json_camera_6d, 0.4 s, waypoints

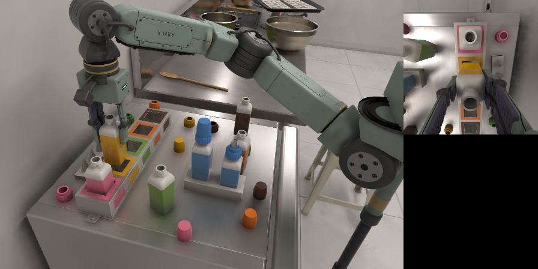R -197 -2 668, -4 81 58, -97 -18 18, 40. Base. Camera 538, 5 -81 -58
{"arm": {"position": [-0.197, -0.002, 0.668], "rotation": [-0.256, 0.555, -0.791, -0.966, -0.182, 0.185], "gripper": 0.040}, "base": [0.000, 0.000, 0.000]}

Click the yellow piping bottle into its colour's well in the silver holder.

{"arm": {"position": [-0.196, 0.007, 0.675], "rotation": [-0.256, 0.555, -0.791, -0.966, -0.182, 0.185], "gripper": 0.030}, "base": [0.000, 0.000, 0.000]}
